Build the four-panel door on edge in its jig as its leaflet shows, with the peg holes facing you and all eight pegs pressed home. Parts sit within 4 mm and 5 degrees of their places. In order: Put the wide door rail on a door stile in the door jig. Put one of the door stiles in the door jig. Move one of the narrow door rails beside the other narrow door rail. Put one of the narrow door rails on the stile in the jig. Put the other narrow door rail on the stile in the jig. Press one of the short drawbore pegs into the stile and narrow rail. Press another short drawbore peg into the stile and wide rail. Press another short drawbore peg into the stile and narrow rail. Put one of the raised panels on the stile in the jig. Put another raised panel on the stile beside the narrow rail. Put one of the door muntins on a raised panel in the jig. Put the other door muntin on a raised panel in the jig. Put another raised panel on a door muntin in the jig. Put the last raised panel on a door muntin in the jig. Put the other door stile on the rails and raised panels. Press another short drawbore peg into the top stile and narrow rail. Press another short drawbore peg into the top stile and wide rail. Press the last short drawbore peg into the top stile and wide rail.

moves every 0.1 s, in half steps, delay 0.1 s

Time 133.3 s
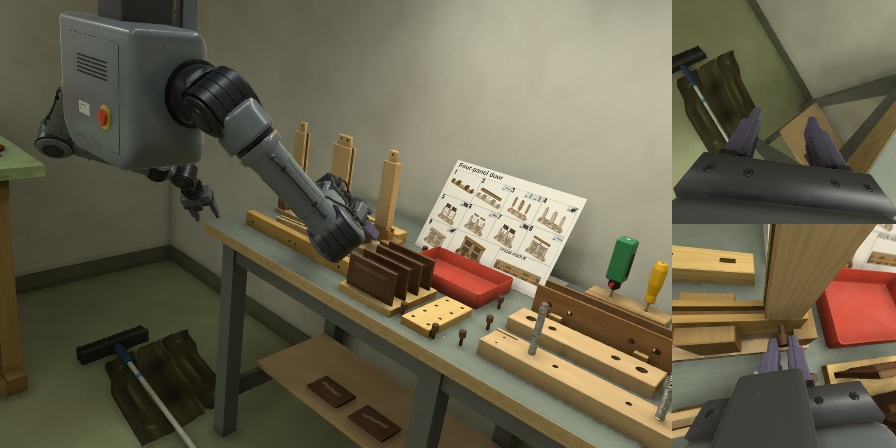C519 R544637633567567532566466433015e511595525 L413663708525579556596471499058e318594648

R510500510
R510498510
R514498511
R516498513
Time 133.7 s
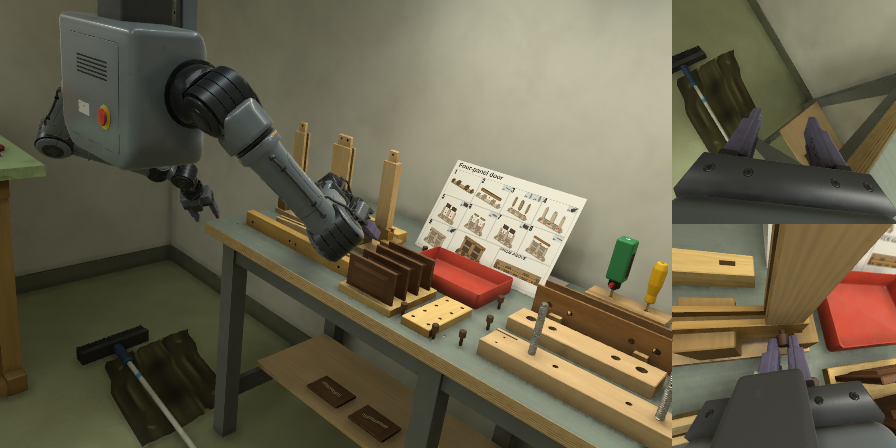C519 R545637634567567531566466433015e510596526 L413663707525579556596471499058e318594648

R517498516
R519498516
R517498516500500498500
R519496516
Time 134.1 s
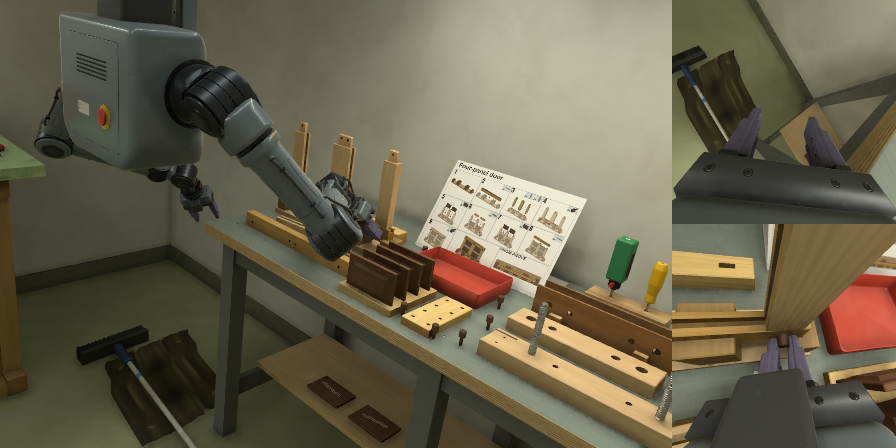C519 R547637635567567531565465433015e510596528 L413663707525579556596471499058e318594648

R519496518
R517496516
hold
hold
R509498508502500500514
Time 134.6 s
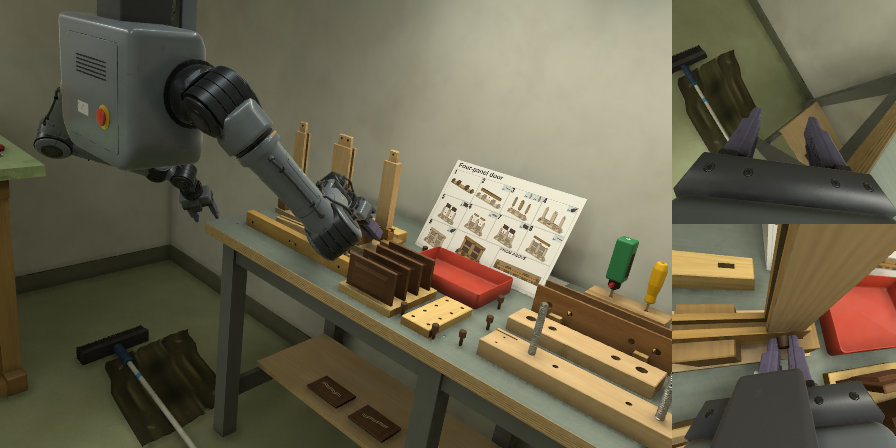C519 R547637635567567530565465433015e510596529 L413663707525579556596471499058e318594648

R500498500500500500500
R485486493
R470470486
R461464469
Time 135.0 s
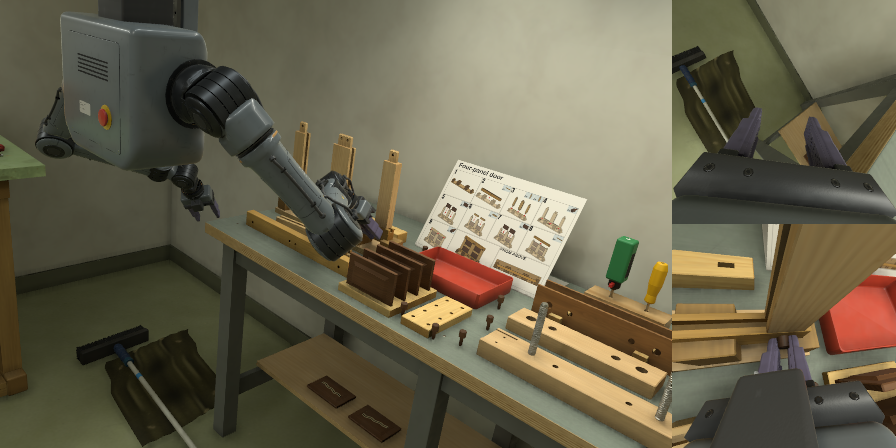C519 R546635635567568530565465433017e510596527 L414663708525579556596470499058e318594648

R464466449
R474470429
R480468410
R484474399
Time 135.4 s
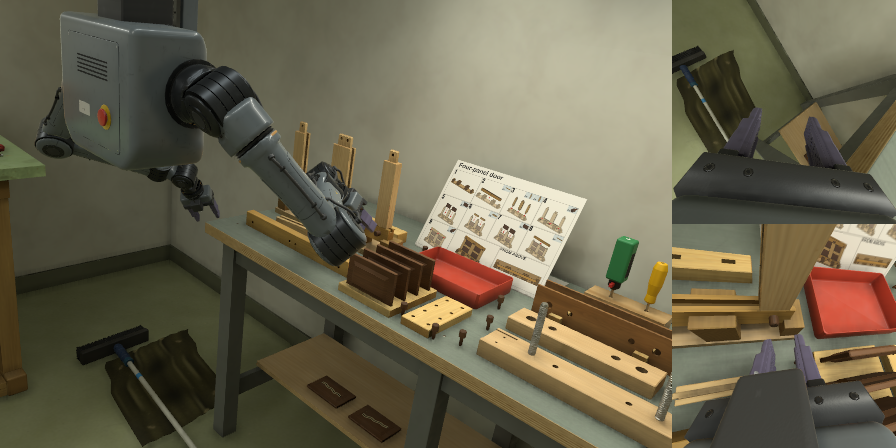C519 R538627622567567531565465433029e512594512 L414663708525579556596470499058e318594648

R487478397498500500508
R489480398496500501500
R490480400493498503500
R492486411486494507500
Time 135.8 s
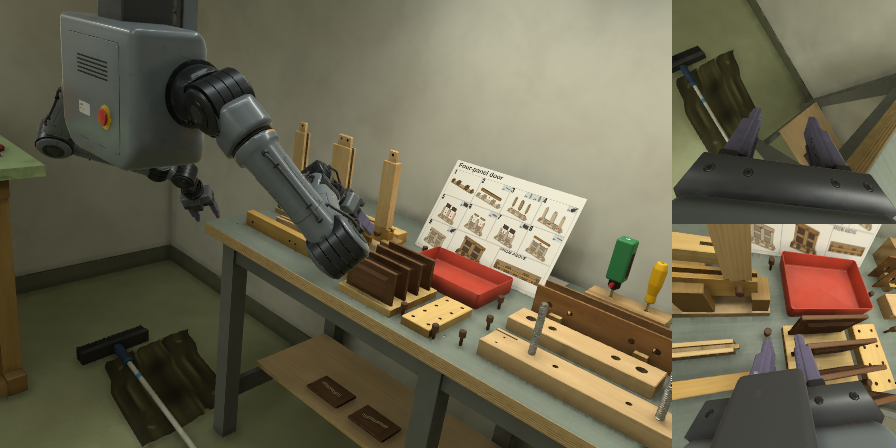C519 R535622599567568530566464434029e507593491 L414663708525579556595470499058e318594648

R498492420481490510500
R502496421477488512500e368574479
R509496408473488513500e367566503
R517498397470486514500e365560529
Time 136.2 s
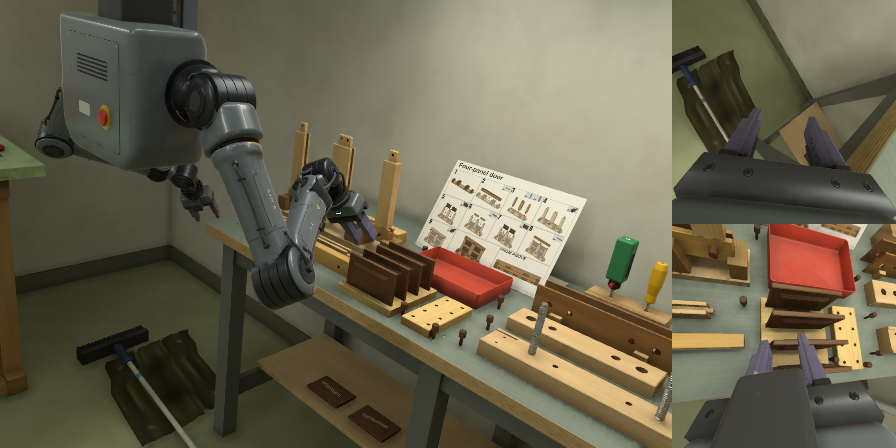C519 R534620581558578524574462445037e476610486 L413663708525579556596470499058e318594648

R520502394469486514500e391546543
R524506397469486514500e432526541
R529508398469486514500e468514534
R533508399470486516500e495508523
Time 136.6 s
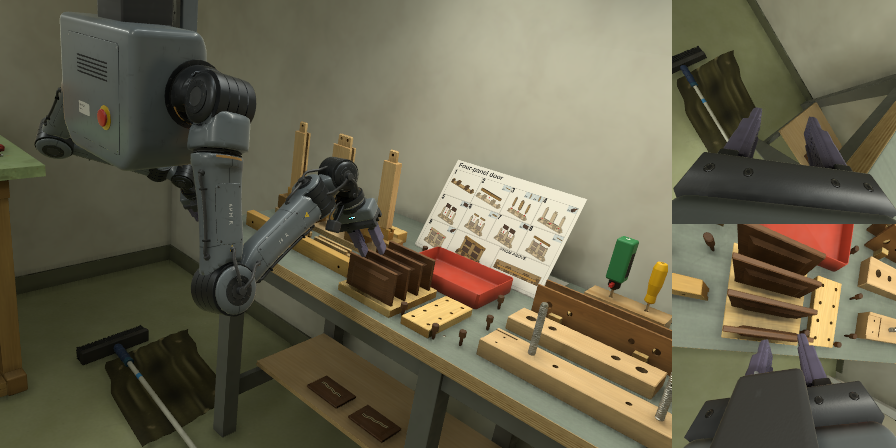C519 R538620558546588512584461463037e458617496 L413663708525579556596470499058e318594648

R537510401470484516500e514502513
R538512404468484516500e524498503
R542514405468486516500e532494494
R548514406468486516500e539492488
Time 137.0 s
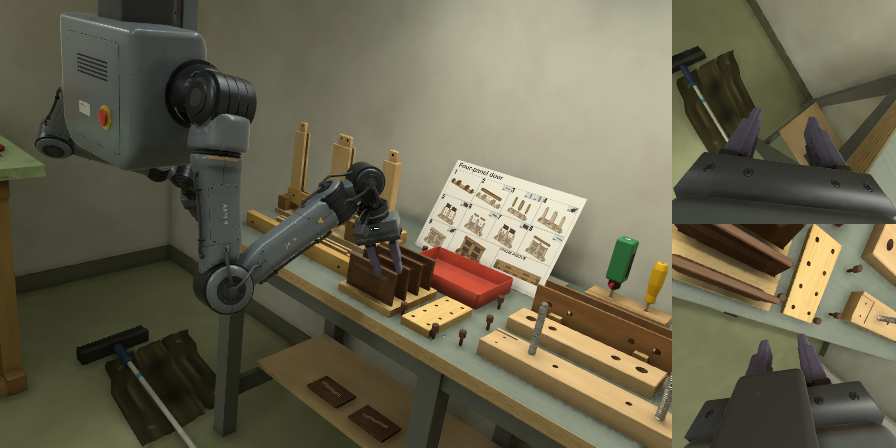C519 R546623536534594496592465483037e462617498 L414663708525579556596470499058e318594648

R552514409470484516500e544488483
R555516413470484514500e547484479
R560520418470486514500
R566522428470486514500
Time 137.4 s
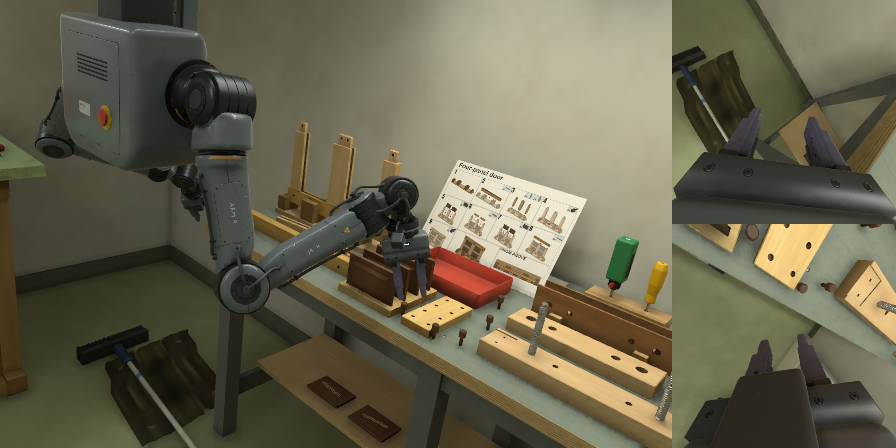C519 R557626516524595478597475501037e472614494 L414663708525579556596470499058e318594648

R576524438470484516500
R582526452470484516500
R586530469470484514500
R581530484475486513500
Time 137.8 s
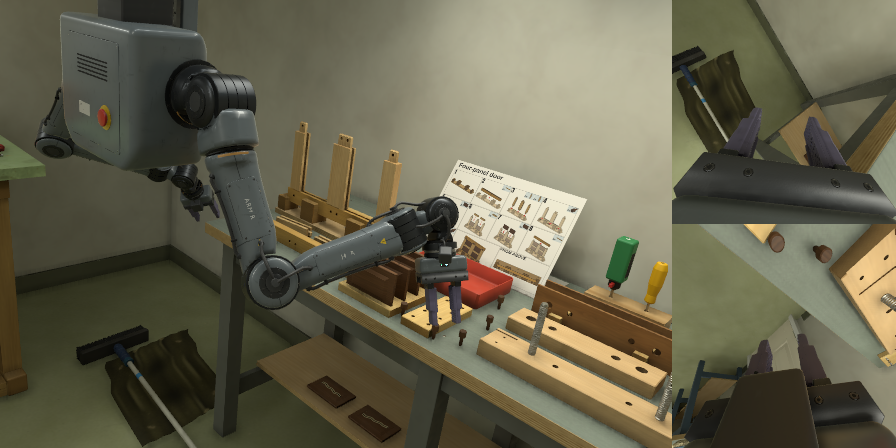C519 R574632503516590459598490516037e488607492 L414663708525579556596470499058e318594648

R566524495480488510500
R544516503487490505500
R520508504494496501500
R504504503
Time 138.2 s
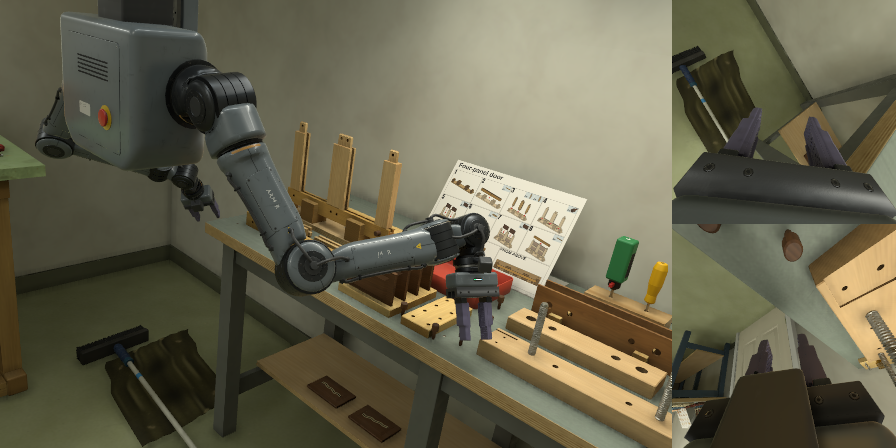C519 R587636502513585449597500525037e498601493 L414663708525579556596470499058e318594648

hold
hold
R500496500 L500498500
R500486500e500484500 L500486500e500488498
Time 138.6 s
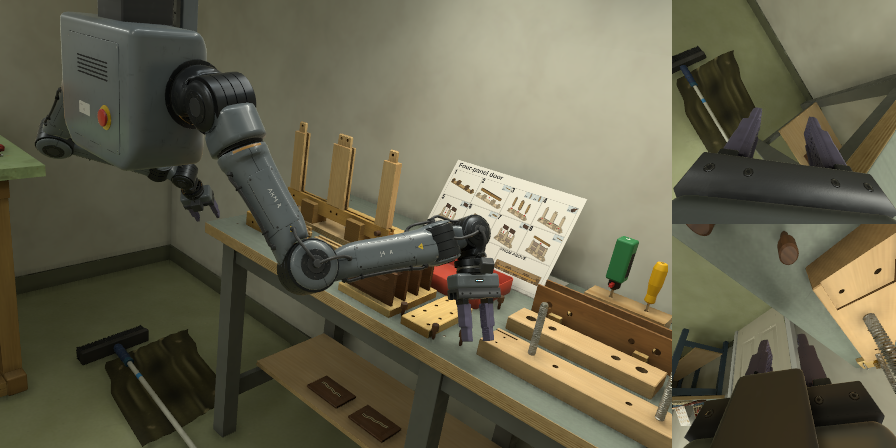C519 R587637502513585448597500525037e498601493 L414663708525579556596470499058e318594648

R500470500e500468500 L500470500e500470498
R502460502e500458500 L500460500e500460500
R500466502e500462500 L500464500e500462500
R500478500e500476500 L500478500e502476500
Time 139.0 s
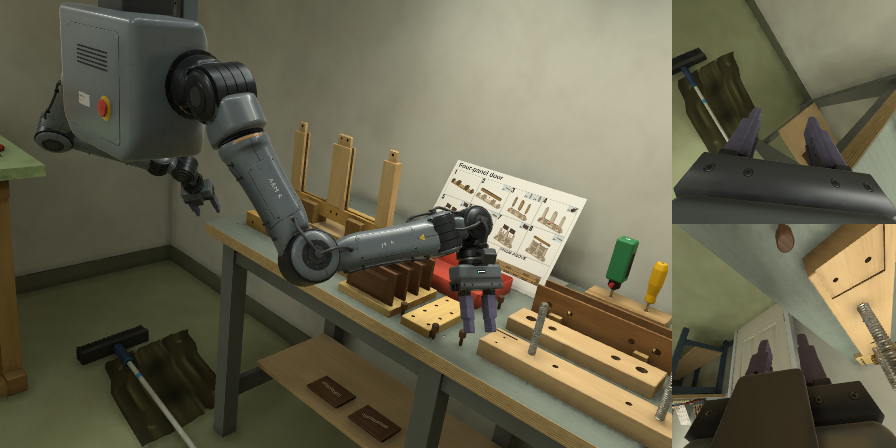C519 R587630502514585448597500525037e498594493 L414656708525579556596470499058e318587648

hold
hold
hold
hold
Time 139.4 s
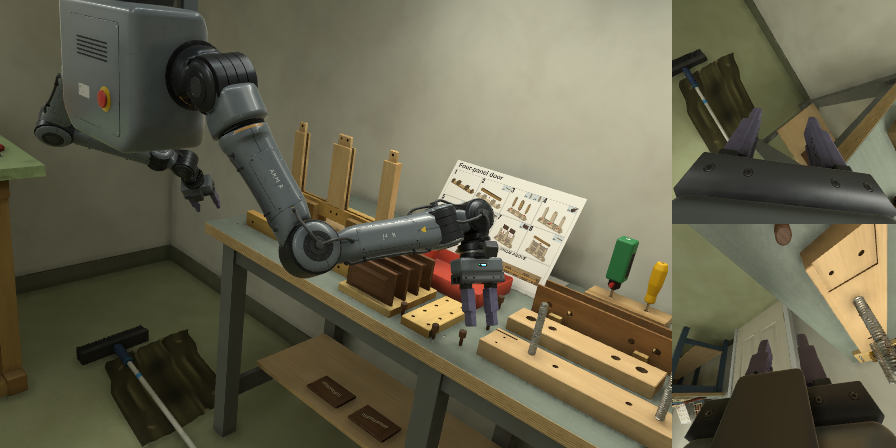C519 R587628502513585448597500525037e498593493 L414654708525579556596470499058e318586648

hold
B501503500
B504513500
B509527500
B513539500
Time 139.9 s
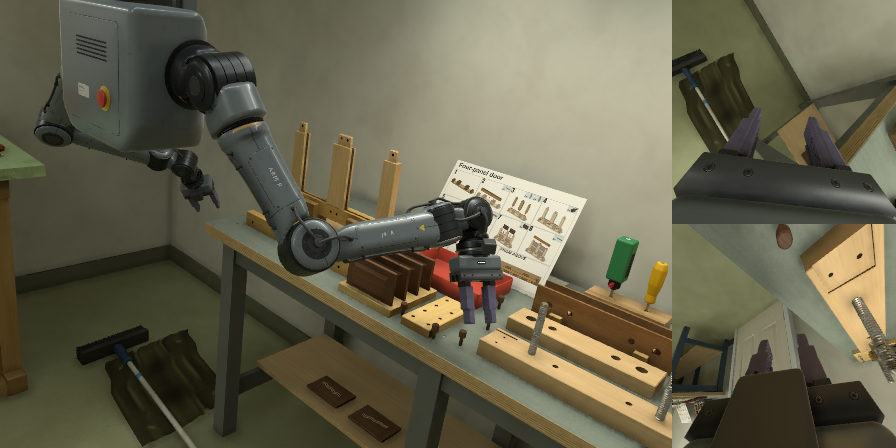C519 R585627506514584448597500525037e495593498 L411655712525579556596470499058e315586653

B516548500
B518552500
B518551499
B515546499
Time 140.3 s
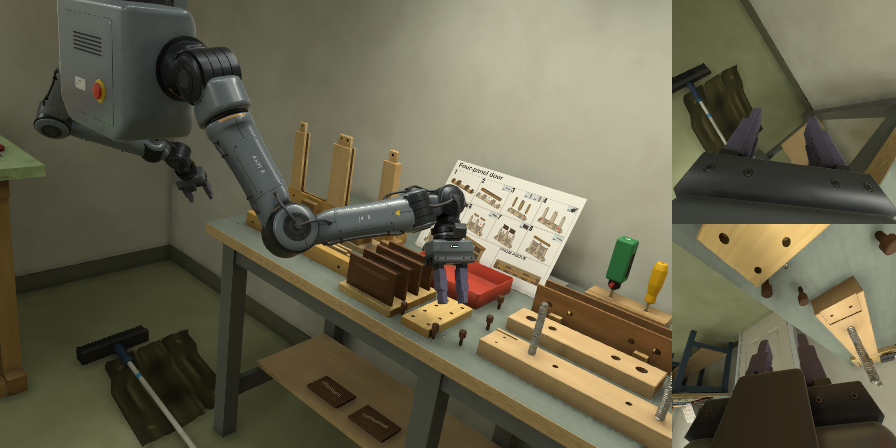C519 R574628529513585449597500525037e485593519 L401654735525579556596471499058e306586675

B512536500
B507522500
hold
hold
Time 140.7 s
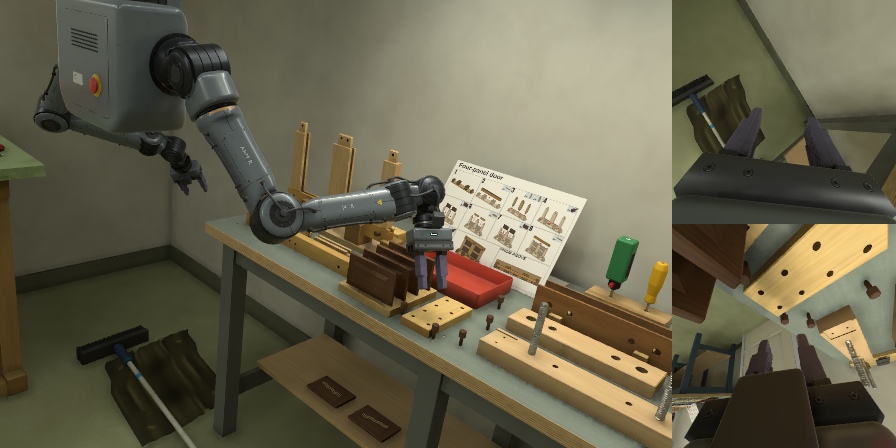C519 R569628539513585449597500525037e480593530 L396654746525579556596471499058e300586685

hold
hold
hold
hold
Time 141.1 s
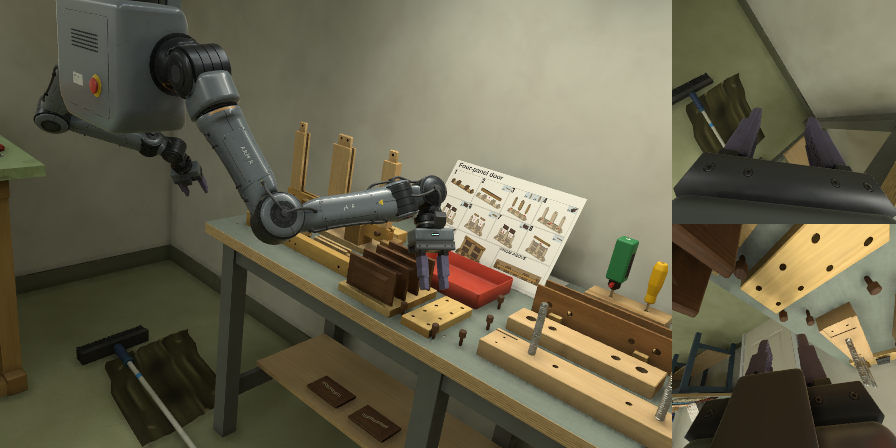C519 R569628538513585448597500525037e480593529 L396654744525579556596471499058e301586684

hold
R504524489
R509548477
R508556471
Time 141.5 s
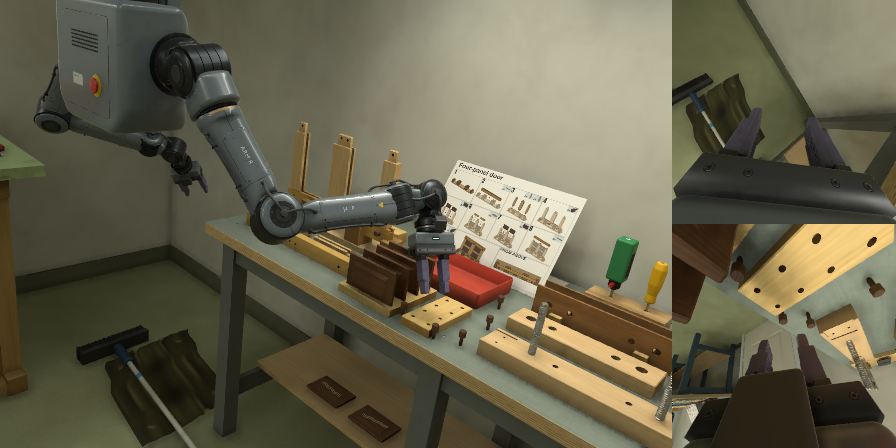C519 R570633535513585448597500524037e480593529 L396654744525579556596470499058e301586684

R508552471
R507544475
R506534479
R505526485
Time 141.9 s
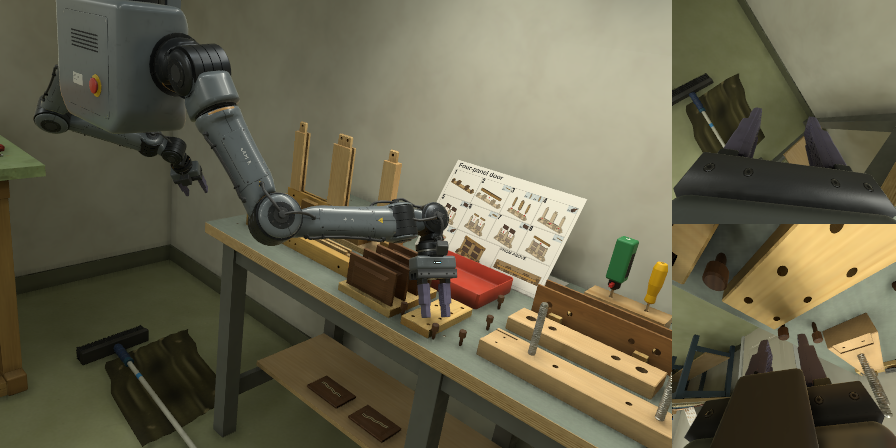C519 R572643530513585448597500524037e479593529 L396654744525579556596470499058e301586685

R502520488
R501510494
hold
hold
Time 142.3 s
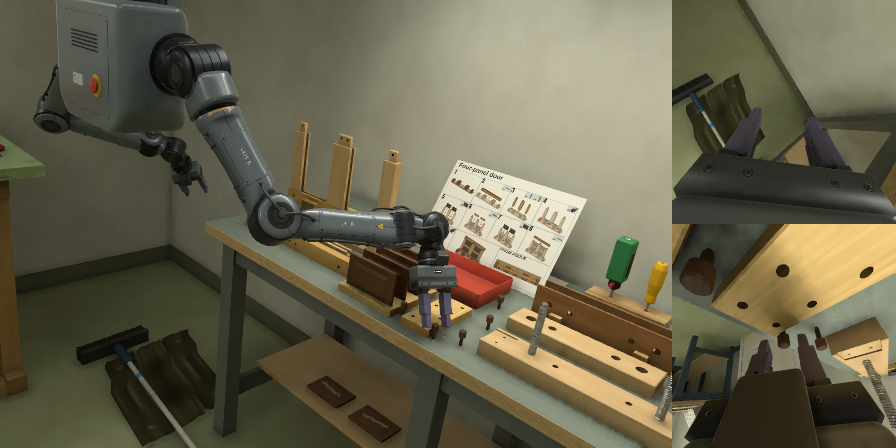C519 R572646528513585448597500524037e479593529 L396654744525579556596470499058e301586685

R500500500500500500464
R500500500
hold
hold
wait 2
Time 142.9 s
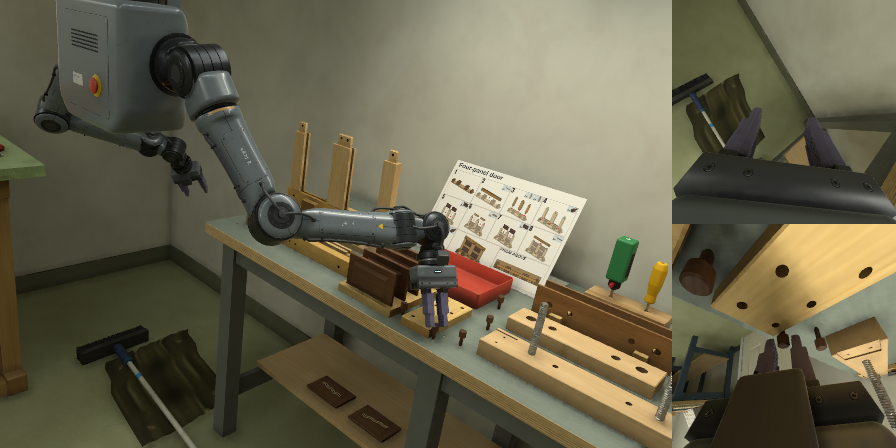C519 R572646528513585448597500524015e479593529 L396654744525579556596470499058e301586685

hold
hold
R500482500
R500466500
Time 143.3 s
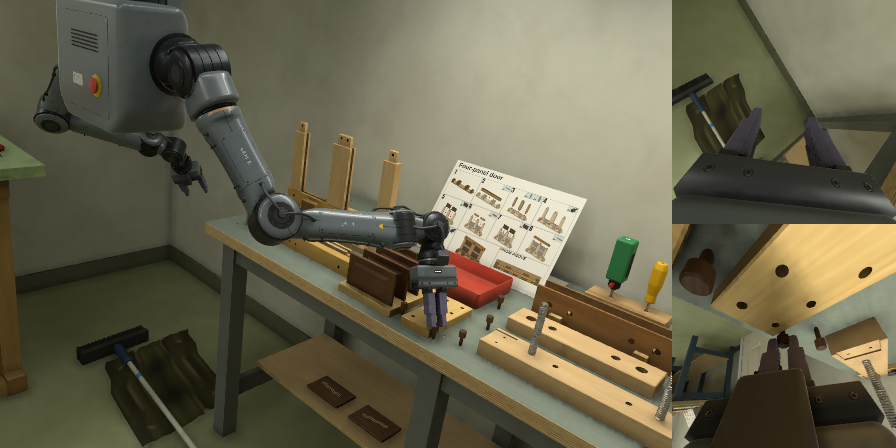C519 R572644528513585448597500524015e479593528 L396654744525579556596470499058e301586685

R500460500
R500460502500500498500
R493454513504502493500
R486448528509502487500
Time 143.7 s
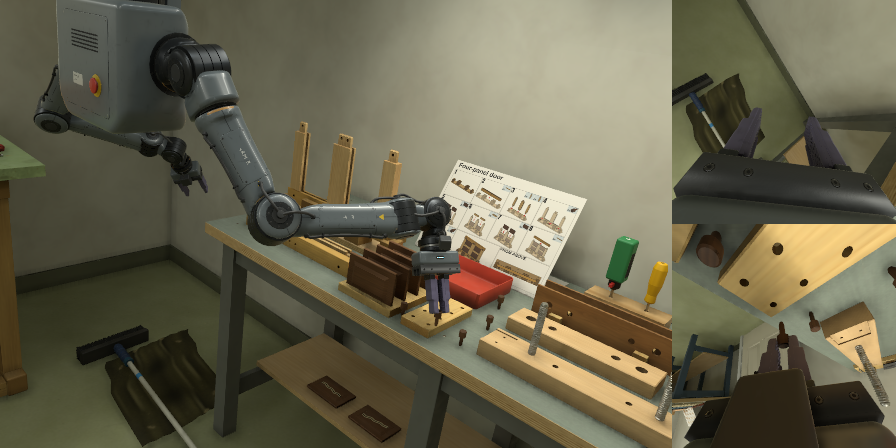C519 R572635529516585449597497524015e478593527 L396654744525579556596470499058e301586685

R475446552512502482500
R463446570515504479500
R459450581519506477500
R456454585521506478500
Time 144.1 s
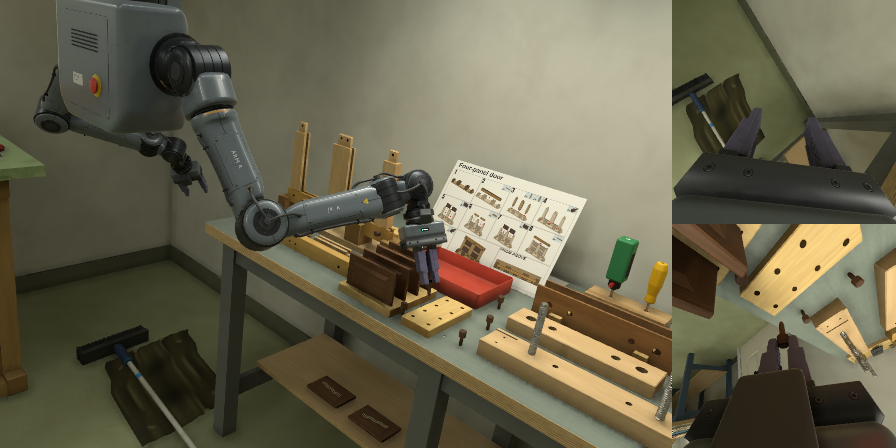C519 R565622544528587459596478520015e471597527 L396654744525579556596471499058e301586684

R456456587522504480500
R456456587524504482500e482512509
R455458589526506483500
R455462589528508483500
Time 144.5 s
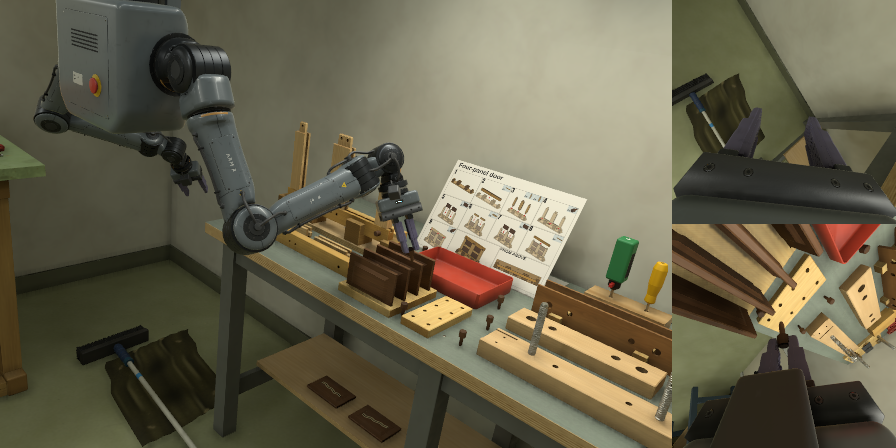C519 R555612563540587473591461511015e466600528 L396654744525579556596471499058e301586685

R452470592530508486500
R452476594530506486500
R450484596531508486500
R450494596533508488500
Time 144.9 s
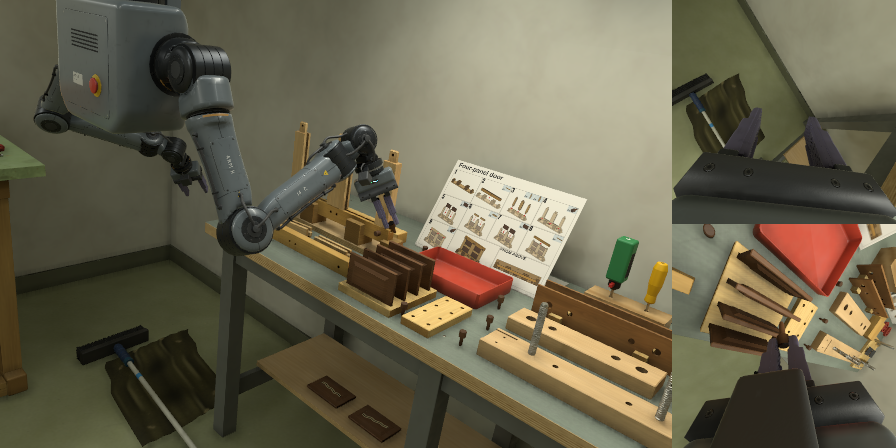C519 R544607584550586490586450495015e463602531 L396654744525579556596471499058e301586685

R450504594535508491500
R452510592536508493500
R453518590536508493500
R453526588536508495500
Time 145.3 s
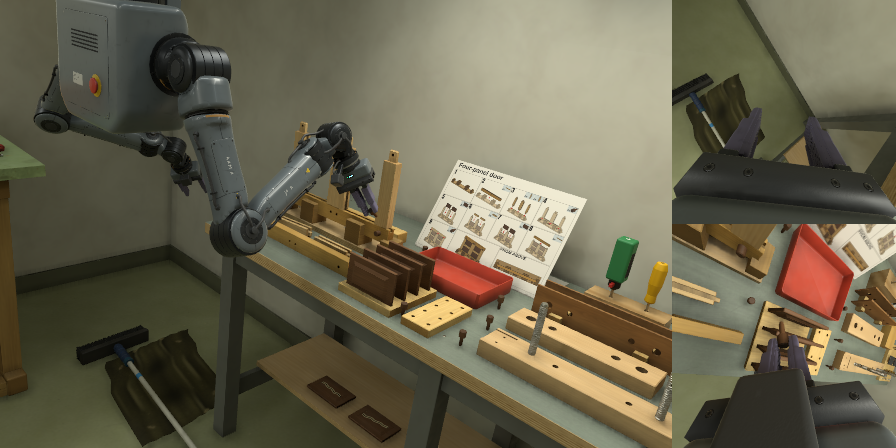C519 R534609605555583509582448475015e460604532 L396654744525579556596471499058e301586685

R454530582535508497500
R457534579535508497500
R460540577535508499500
R460544575535508501500
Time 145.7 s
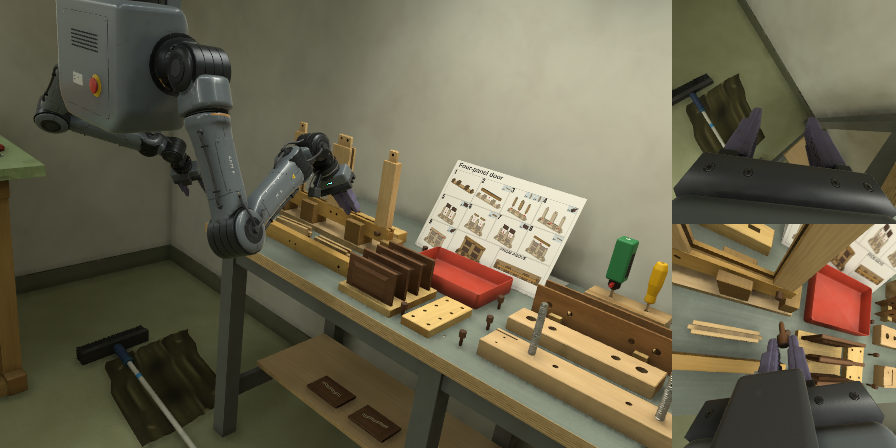C519 R524617623558577527578455457015e460603530 L396654744525579556596471499058e301586685

R460544574536510501500e504500503
R461542570536510501500
R461542570534508503500
R463542570534508505500
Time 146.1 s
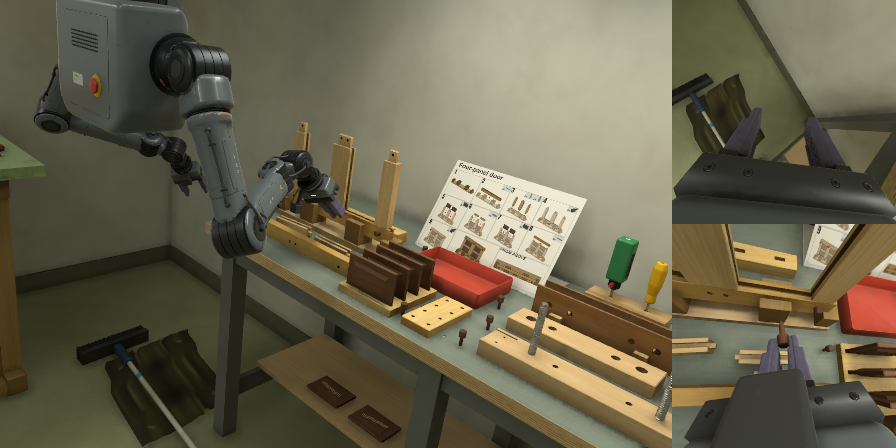C519 R516626639560568542575471441015e459604532 L396654744525579556596471499058e301586685

R465540568536508505500
R472538568534510505500
R481532561529508506500
R493524556525506505500
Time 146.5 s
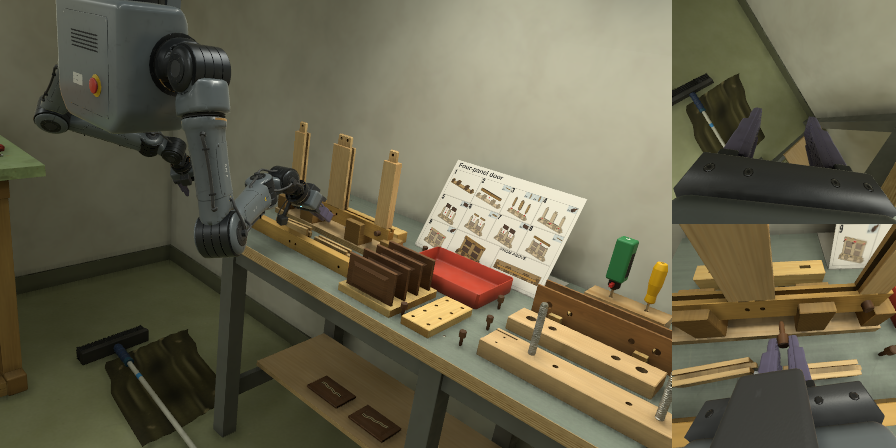C519 R509634654561558554571490430015e449609541 L396654744525579556596471499058e301586684

R504514542520504504500
R508508528514504503500
R505504513508502502500
R501502504
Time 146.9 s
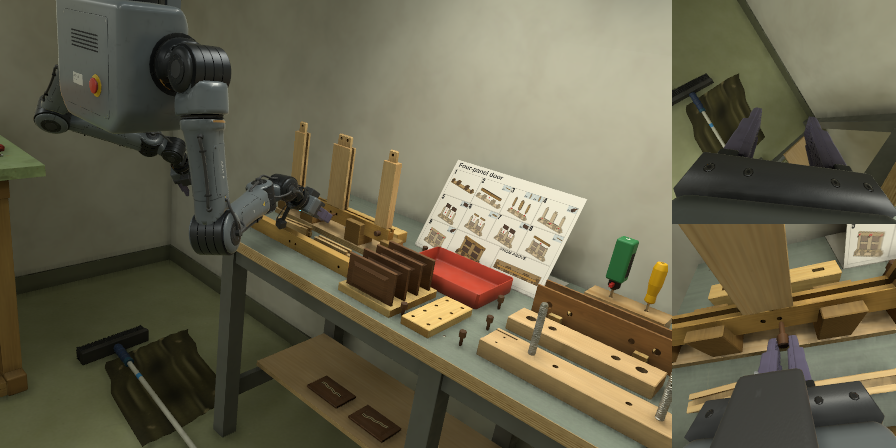C519 R510636661561553558569500428015e447610545 L396654744525579556596470499058e301586685

hold
hold
R502500500
R504500503
R507500506
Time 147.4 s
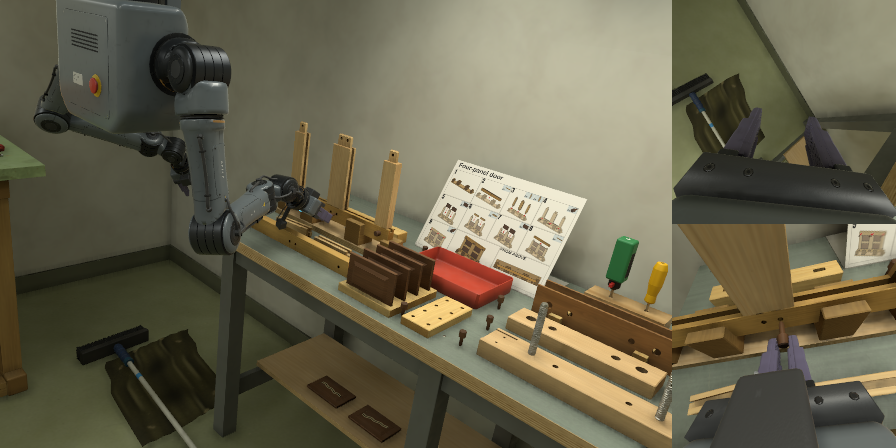C519 R510636661561553559569500428015e447610546 L396654744525579556596470499058e301586685

R507500506
R507502506500498500500
R505502503
R504500503
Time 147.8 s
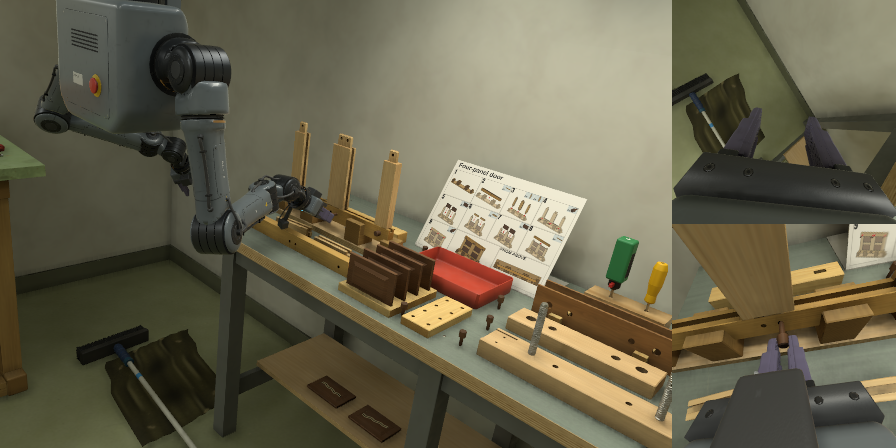C519 R512637663561553559570500428015e448610547 L396654744525579556596470499058e301586685

R504498503
R505500505
R507500506
R507500506
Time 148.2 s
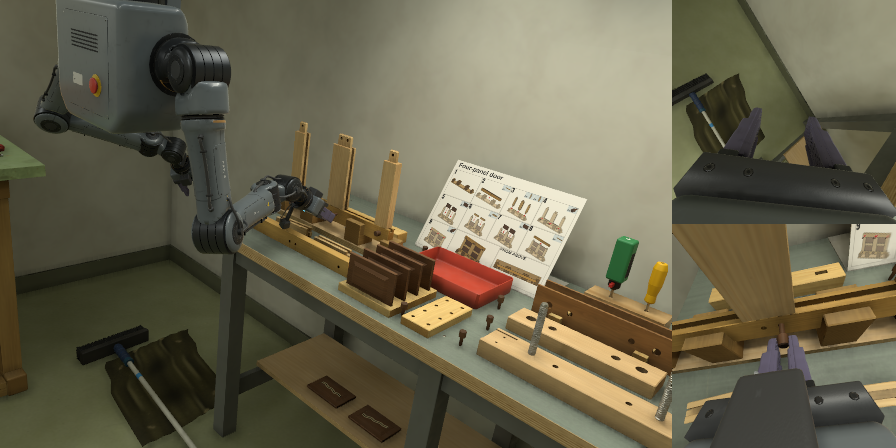C519 R513637663560553559570500429015e448610548 L396654744525579556596470499058e301586684

R505500503
hold
hold
R505500503
R509500506
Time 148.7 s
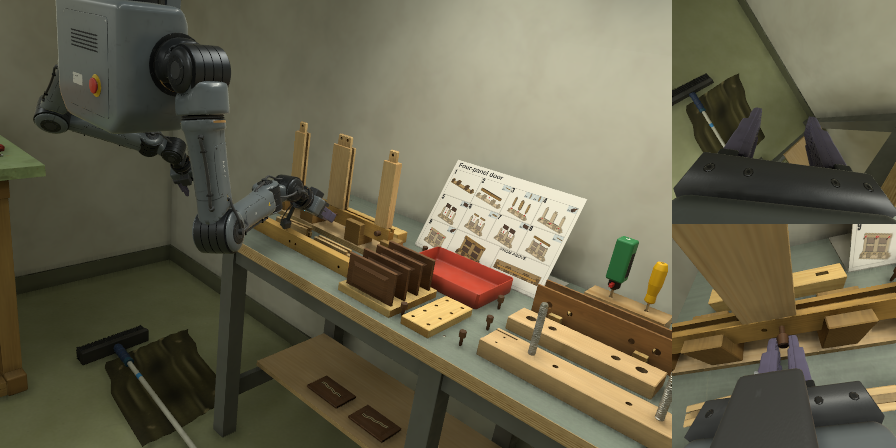C519 R513637664560553559570500429015e448610548 L396654744525579556596471499058e301586685

R510500510
R512498511
R512498511
R512498511
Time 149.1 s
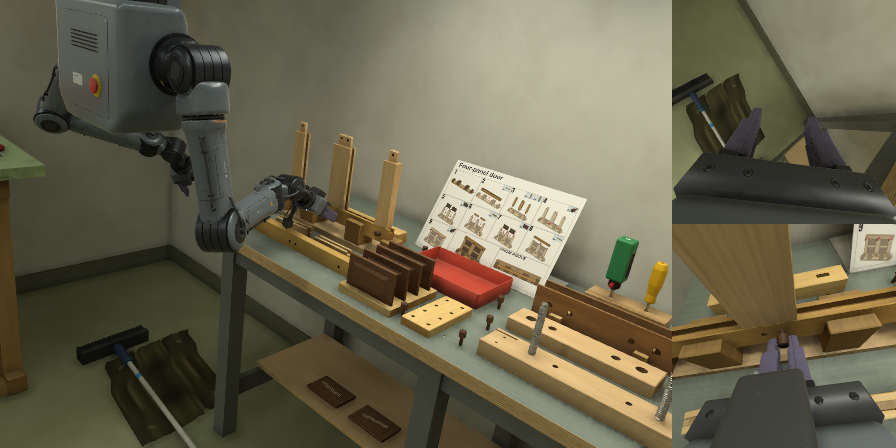C519 R515637665560554559570500429015e449610550 L396654744525579556596471499058e301586685

R514498513
R518498514
R519498516
R518498514
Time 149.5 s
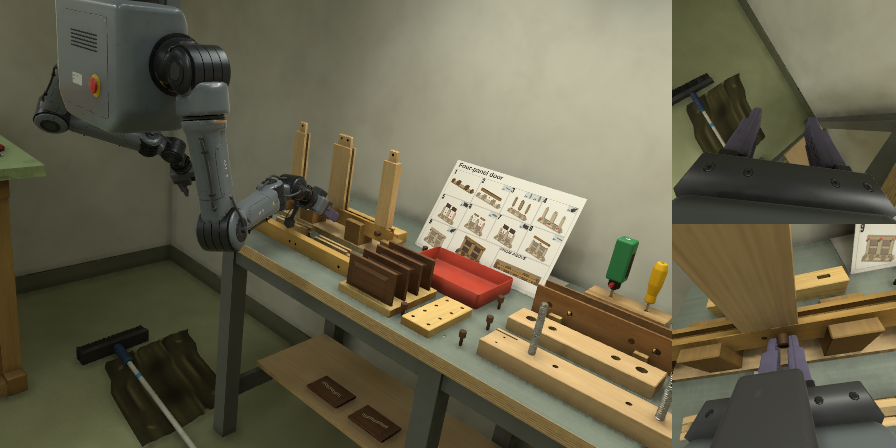C519 R516637667560554559570500429015e450610552 L396654744525579556596471499058e301586685

R519498516
R521498519
hold
hold
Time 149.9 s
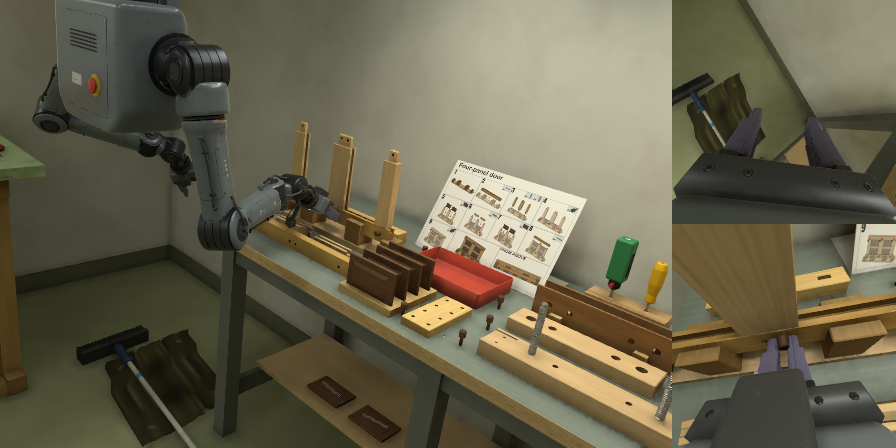C519 R516637667560554559570500428015e450610553 L396655744525579556596471499058e301586684

hold
R509498508500500498515
R500496498500500500514
R488486487
R477476475500500500500
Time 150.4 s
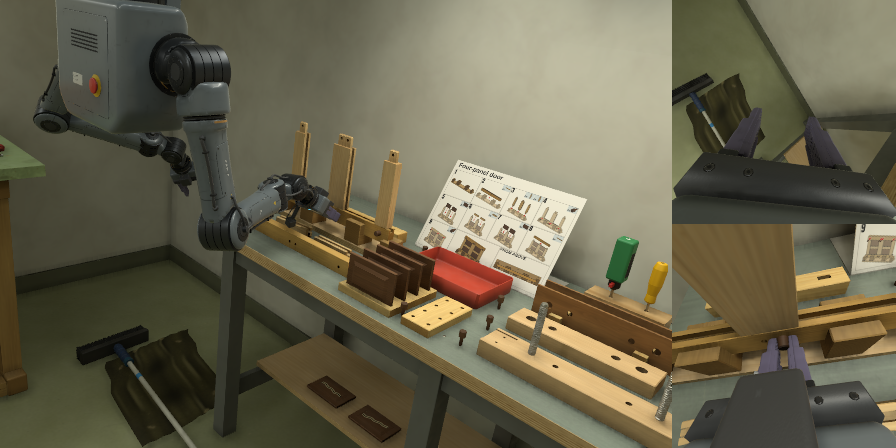C519 R516637667560555558570500428015e450610551 L396654745525579556596470499058e301586685

R472468466492496498500
R478468461484490499500
R499456463478486499500
R514446460471484500500
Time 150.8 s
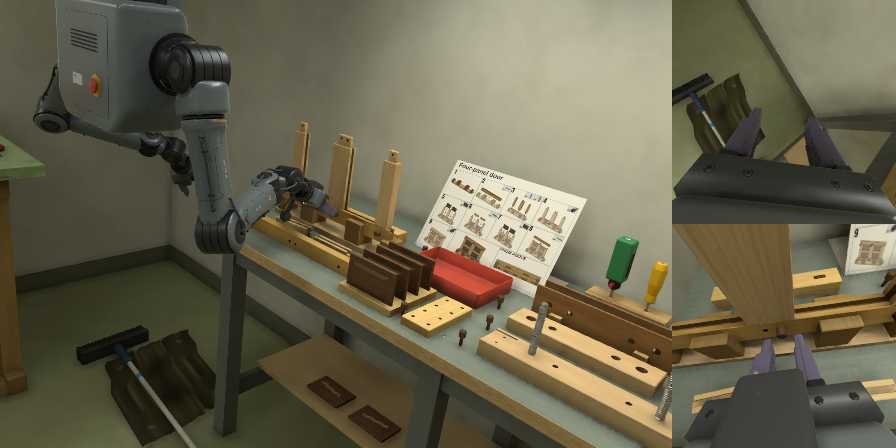C519 R512630660557559557573494432029e451609545 L396654744525579556596470499058e301586684

R526444454469482500500
R536450452467482499508
R544462446467482499500
R551472441469484500500
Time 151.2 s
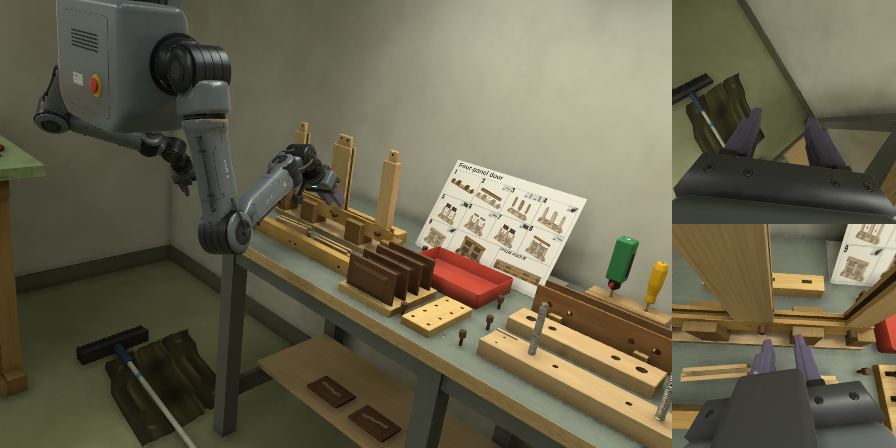C519 R518618649550571549582479446029e448611550 L396654744525579556596470499058e301586684

R552484437469484502500
R554488438467482501500
R554492438467482499500
R556494436467484499500
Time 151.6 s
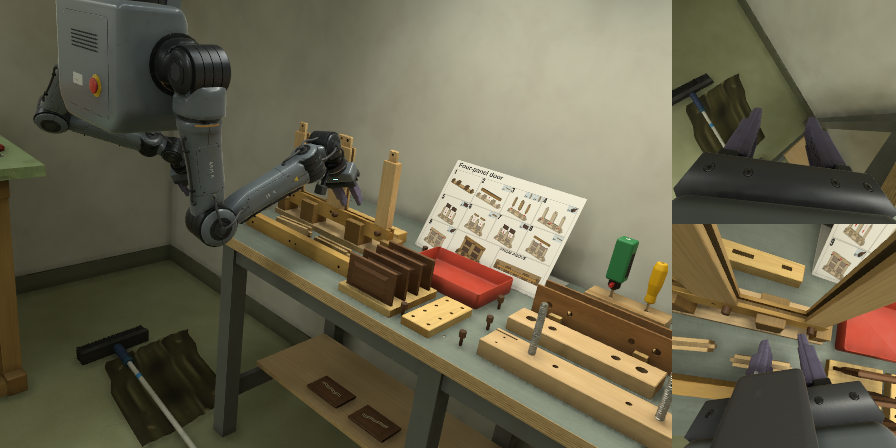C519 R529614635544582537588469464037e442611569 L396654744525579556596470499058e301586685

R556496434467484499500
R556498436469482500500
R554500436469482500500
R555500434467484499500
